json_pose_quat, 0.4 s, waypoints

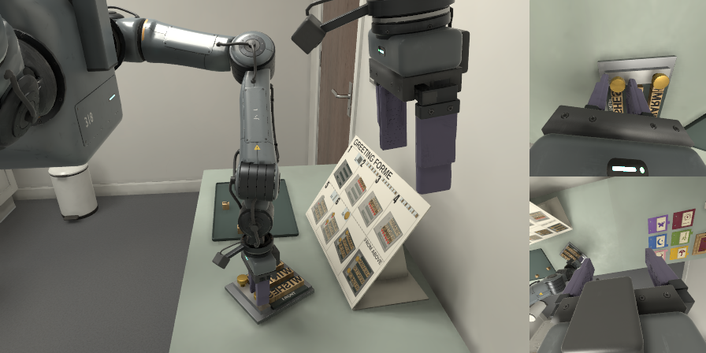R 512 -358 533, 15 -1 -99, -1 -100 1, 94. L 360 -27 52, 0 0 -100, -31 95 0, 33. Base. Camera 348 -714 697, 4 89 -45, 100 -6 -2
{"right": {"position": [0.512, -0.358, 0.533], "rotation": [0.006, 0.997, -0.004, 0.074], "gripper": 0.094}, "left": {"position": [0.360, -0.027, 0.052], "rotation": [0.001, 0.155, -0.988, 0.001], "gripper": 0.033}, "base": [0.000, 0.000, 0.000]}

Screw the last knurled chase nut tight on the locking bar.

{"right": {"position": [0.512, -0.359, 0.533]}, "left": {"rotation": [0.001, 0.580, -0.815, 0.001]}}
